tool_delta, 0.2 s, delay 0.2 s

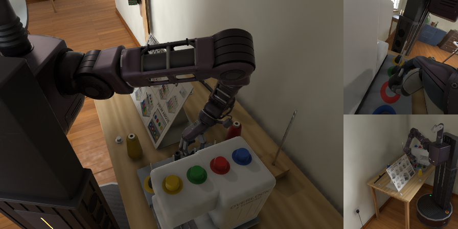R 57 658 457, 5 93 -36, -98 -2 -18, 28, tips 13 18 105, 21 57 105, 5 59 105, -9 36 47, -18 35 43. Base. Camera 769, -2 72 70, 100 2 0

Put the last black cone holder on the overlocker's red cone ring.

R480500550500500500485t502508499i499495499m500496499r500500500l500500500 B500500500
